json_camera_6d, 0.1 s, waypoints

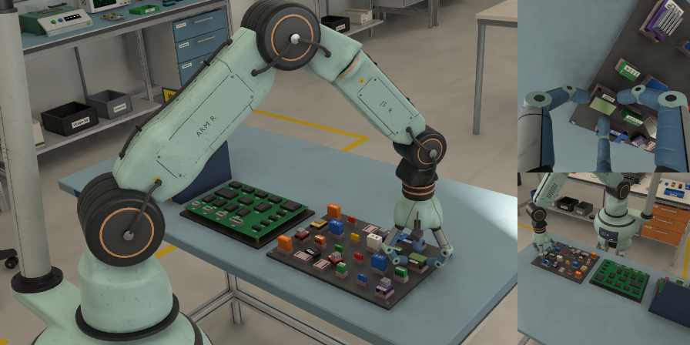R 313 173 1269, 9 89 44, -72 -24 65, 42, tips 0 -29 133, 25 15 132, -25 15 132. Base. Camera 740, -9 -90 -43
{"arm": {"position": [0.313, 0.173, 1.269], "rotation": [-0.688, 0.376, -0.621, -0.720, -0.243, 0.650], "gripper": 0.042, "thumb": [0.000, -0.029, 0.133], "index": [0.025, 0.015, 0.132], "middle": [-0.025, 0.015, 0.132]}, "base": [0.000, 0.000, 0.000]}

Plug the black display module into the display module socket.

{"arm": {"position": [0.313, 0.175, 1.269], "rotation": [-0.694, 0.365, -0.621, -0.714, -0.238, 0.658], "gripper": 0.042, "thumb": [0.000, -0.030, 0.133], "index": [0.025, 0.015, 0.132], "middle": [-0.025, 0.015, 0.132]}, "base": [0.000, 0.000, 0.001]}
